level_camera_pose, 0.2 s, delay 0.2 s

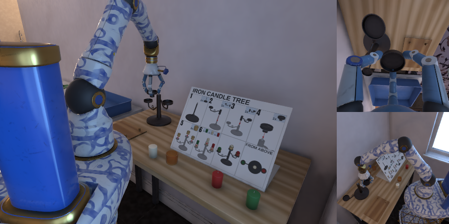R -82 303 1047, 0 100 -1, -91 -1 -40, 52, tips 0 -34 146, 29 16 146, -30 18 146. Base. Camera 511, 0 37 93, 100 -1 0
R479576512500600499409499460052t500500500i500500500m500500500 B500500500

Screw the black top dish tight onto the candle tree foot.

R486566530500600501419500441037t500513496i485493495m515490495
